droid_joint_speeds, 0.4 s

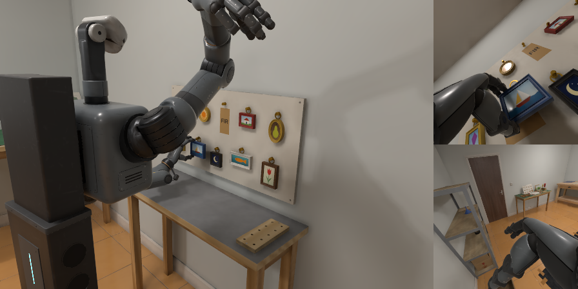R joints 114 21 33 114 -116 -93 17, 89 -460 662, 45 -54 -71, -78 -63 -1, 96, tips 17 -10 123, 29 104 124, 6 104 124, -13 40 66. L joints 8 7 -15 84 15 37 -8, 674 164 190, 98 -19 -1, -1 0 -100, 69, tips 17 -5 124, 28 -90 125, 6 -91 125, -14 -43 56. Torso joints 587. Base. Camera -431 -726 596, 80 54 -26, 56 -83 2

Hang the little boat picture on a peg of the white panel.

[0.00, 0.00, 0.00, 0.00, 0.00, 0.00, 0.00, 0.00, 0.000, 0.000, 0.000, 0.000, 0.000, 0.000, 0.000, 0.000, 0.000, 0.000, 0.000, 0.000, 0.14, 0.16, 0.03, -0.25, 0.08, 0.16, 0.17, 0.43, 0.000, 0.000, 0.000, 0.000, 0.000, 0.000, 0.000, 0.000, 0.000, 0.000, 0.000, 0.000, 0.000, 0.000, 0.000, 0.000]
